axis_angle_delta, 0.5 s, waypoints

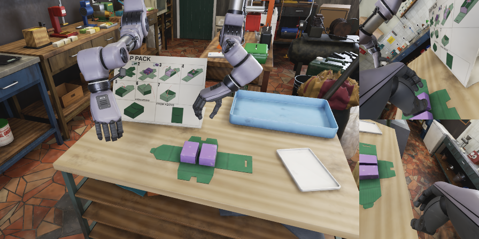R 608 -190 1020, -22 -14 -97, 81 53 -26, 28, tips 15 26 125, 22 68 125, 5 68 125, -13 69 122, -33 70 110. L 433 98 994, 7 -14 -99, -5 99 -14, 27, tips 15 -26 124, 22 -68 125, 5 -68 126, -13 -69 122, -33 -70 110. Base. Camera 1238 99 1467, -84 -11 -53, -12 99 -1

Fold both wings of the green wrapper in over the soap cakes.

right position: -0.1 0.0 0.0; rotation: 0.90 -0.40 -0.17 0.1; gripper: 2.8; thumb: 0.0 0.0 0.0; index: 0.0 0.0 0.0; middle: 0.0 0.0 0.0; ring: 0.0 0.0 0.0; little: 0.0 0.0 0.0
left position: 0.0 0.0 0.0; rotation: 0.86 0.44 -0.26 0.1; gripper: 2.8; thumb: 0.0 0.0 0.0; index: 0.0 0.0 0.0; middle: 0.0 -0.1 -0.1; ring: 0.0 0.0 0.0; little: 0.0 0.0 0.0
base: -0.4 -2.1 8.4
